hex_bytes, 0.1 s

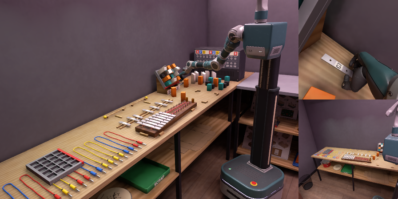R 270 665 2249, -2 100 -3, -78 1 63, 18, tips 17 24 106, 17 70 108, 6 43 74, -10 40 66, -22 39 60. Base. Camera 670, -2 34 94, 100 6 0

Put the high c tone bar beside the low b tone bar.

84D7FF7FA80085E800CFF800800800800800800800800800800800800800800800800800800
